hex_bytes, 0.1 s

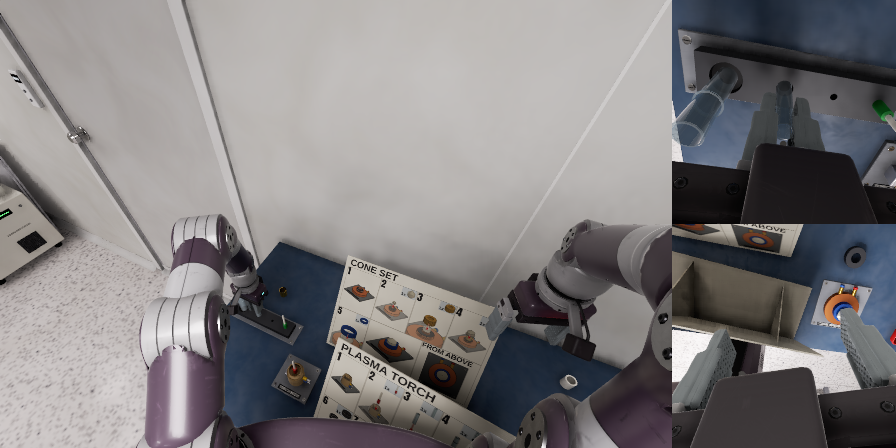R 332 508 245, 0 100 0, 100 0 -8, 94. L -254 843 492, 0 100 1, 90 0 -43, 15. Base. Camera 915, 0 70 72, 100 0 0

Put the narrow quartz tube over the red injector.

8008008008008008000007CC861719800800800FFC800800800
